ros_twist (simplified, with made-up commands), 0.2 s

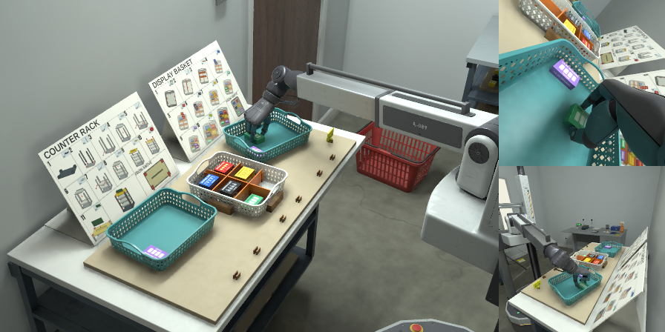R 854 -25 37, 14 0 -99, 13 99 2, 16, tips 14 19 122, 15 69 123, 7 33 79, -8 29 71, -17 30 62. Base. Camera -297 1367 1139, 54 -63 -56, -76 -65 1

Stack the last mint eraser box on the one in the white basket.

twist: {linear: {x: -0.002, y: -0.004, z: 0.021}, angular: {x: 0.00, y: 0.00, z: 0.00}}
gripper: {position: 0.002}
thumb: {thumb_x: 0.004, thumb_y: -0.006, thumb_z: 0.001}
index: {index_x: 0.000, index_y: 0.000, index_z: 0.000}
middle: {middle_x: 0.001, middle_y: -0.004, middle_z: -0.012}
ring: {ring_x: 0.001, ring_y: -0.003, ring_z: -0.011}
little: {little_x: 0.001, little_y: 0.001, little_z: -0.005}
cmd_vel: {linear: {x: 0.000, y: 0.000}, angular: {z: 0.00}}
